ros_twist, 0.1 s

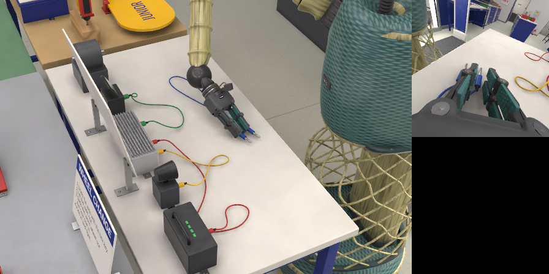R 501 26 30, -43 79 -44, 88 48 0, 22. Camera 966 1433 1313, -18 -72 -67, -97 23 2

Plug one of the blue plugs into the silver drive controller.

twist: {linear: {x: 0.000, y: 0.000, z: 0.000}, angular: {x: 0.00, y: 0.00, z: 0.00}}
gripper: {position: 0.020}
